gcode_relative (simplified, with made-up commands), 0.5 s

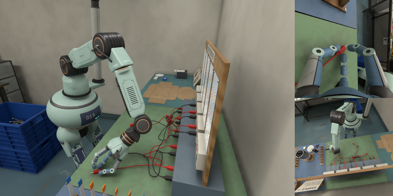R 409 -240 26, -42 -64 -64, -90 19 39, 22, tips 0 -19 147, 16 10 146, -16 9 146. Base. Camera 860 -543 556, -52 75 -40, 82 57 -1

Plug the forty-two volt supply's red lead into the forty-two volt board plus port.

G91 G1 X-4.1 Y-5.8 Z-8.2 A0.0 B0.0 C0.0 S12.3
M100 (thumb) 0.0 5.0 -0.3
M100 (index) -5.4 -3.1 0.0
M100 (middle) 4.7 -2.3 0.1
